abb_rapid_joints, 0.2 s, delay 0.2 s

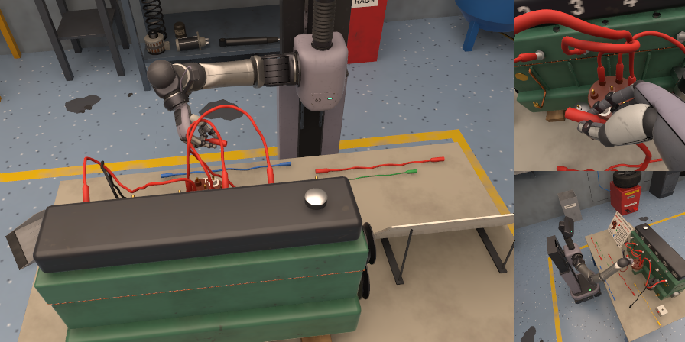R joints 123 74 94 72 -67 -89 51, 490 -356 327, 6 77 -63, 88 -34 -34, 0, tips 20 32 105, 19 54 107, 4 29 63, -8 31 86. Torso joints 582. Base. Camera 1352 -281 1102, -69 2 -72, 8 100 -4
MoveAbsJ [122.7,74.5,94.1,72.2,-67.0,-88.7,51.0], vmax, fine, tool0;
g_MoveTo 0.0;
Set_thumb [19.6,31.8,104.7];
Set_index [18.5,54.4,106.9];
Set_middle [4.4,28.8,63.4];
Set_ring [-8.1,30.5,85.7];
Set_torso [581.7];
Set_base [0.0,0.0,0.0];

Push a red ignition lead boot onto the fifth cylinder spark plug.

MoveAbsJ [122.7,74.4,94.1,72.3,-67.1,-88.8,51.1], vmax, fine, tool0;
Set_thumb [19.3,41.9,101.6];
Set_index [17.8,45.6,104.7];
Set_middle [4.4,28.7,64.5];
Set_ring [-7.9,29.4,84.5];
Set_base [6.4,-62.1,0.1];
